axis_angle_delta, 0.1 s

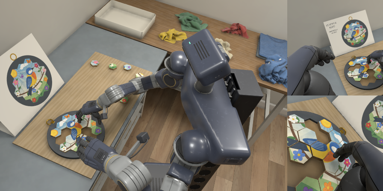R 464 -118 73, -1 0 -100, 100 -9 -1, 82, tips 15 -2 125, 23 95 125, 6 95 126, -10 41 65, -21 40 59. L 377 217 385, -2 -50 -86, -89 41 -21, 96, tips 15 12 123, 21 -106 124, 4 -106 125, -13 -107 122, -28 -104 102. Base. Camera 345 646 1122, -11 -67 -73, -99 2 13

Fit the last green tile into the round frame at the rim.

right position: -3.0 -4.0 0.1; rotation: 0.00 0.01 1.00 13.9; thumb: 0.0 0.0 0.0; index: 0.0 0.0 0.0; middle: 0.0 0.0 0.0; ring: 0.0 0.0 0.0; little: 0.0 0.0 0.0
left position: 0.0 0.0 0.0; rotation: 0.99 0.15 0.07 0.2
base: 0.0 0.0 0.0
